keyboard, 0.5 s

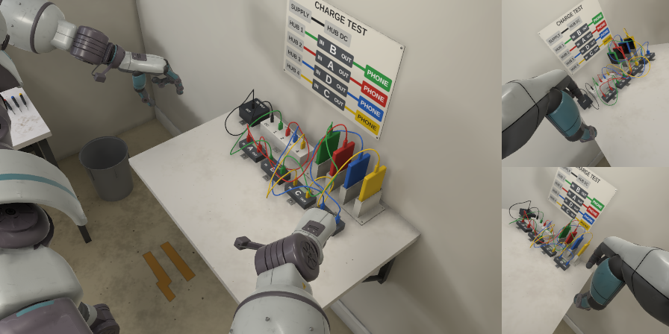R 134 842 555, 14 97 22, 54 -26 80, 46, tips 22 12 152, 21 103 153, 8 54 93. L -257 842 1087, 25 97 7, -93 26 -27, 46, tips 21 -13 153, 21 -103 154, 8 -55 93. Base. Camera 1882, 0 73 69, 100 0 0

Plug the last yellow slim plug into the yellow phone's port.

esc
